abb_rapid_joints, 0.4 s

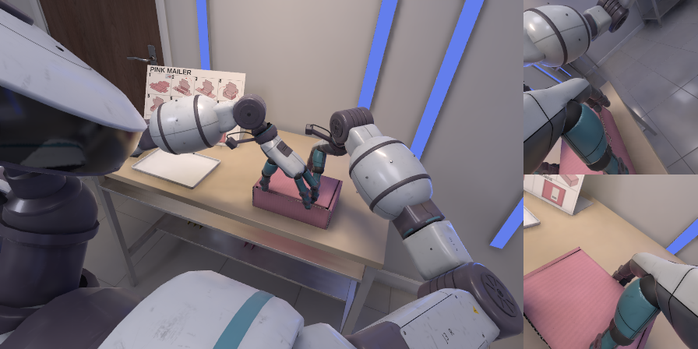R joints 94 36 -52 93 63 -82 30, 821 -114 884, -24 11 -97, 93 32 -19, 119, tips 24 -11 151, 30 130 153, 6 130 155. L joints 102 31 -67 103 89 -70 -31, 688 -70 910, 10 -2 -100, 8 100 -1, 117, tips 19 8 152, 30 -129 153, 3 -130 154. Torso joints 353. Base. Camera 43 -249 1445, 76 30 -58, 39 -92 4
T_ROB_R: MoveAbsJ [94.3,36.1,-52.4,92.9,63.3,-82.0,30.0], vmax, fine, tool0;
T_ROB_R: g_MoveTo 119.0;
T_ROB_R: Set_thumb [23.9,-11.5,151.4];
T_ROB_R: Set_index [30.3,130.4,153.3];
T_ROB_R: Set_middle [5.8,129.7,154.8];
T_ROB_L: MoveAbsJ [102.5,30.6,-66.7,102.6,89.0,-70.1,-30.8], vmax, fine, tool0;
T_ROB_L: g_MoveTo 116.9;
T_ROB_L: Set_thumb [19.5,7.5,152.2];
T_ROB_L: Set_index [30.4,-129.3,153.3];
T_ROB_L: Set_middle [3.3,-130.3,154.4];
Set_torso [352.8];
Set_base [0.0,0.0,0.0];

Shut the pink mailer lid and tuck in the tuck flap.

T_ROB_R: MoveAbsJ [91.3,38.1,-51.5,96.9,59.2,-76.4,32.0], vmax, fine, tool0;
T_ROB_R: g_MoveTo 117.2;
T_ROB_R: Set_thumb [23.0,-8.2,152.5];
T_ROB_R: Set_index [30.3,128.4,154.3];
T_ROB_R: Set_middle [5.8,129.1,154.9];
T_ROB_L: MoveAbsJ [101.5,39.6,-63.2,109.1,89.2,-65.9,-20.8], vmax, fine, tool0;
T_ROB_L: g_MoveTo 119.0;
T_ROB_L: Set_thumb [21.5,13.5,152.2];
T_ROB_L: Set_middle [5.3,-130.3,154.4];
Set_torso [351.3];
Set_base [0.0,0.1,0.0];
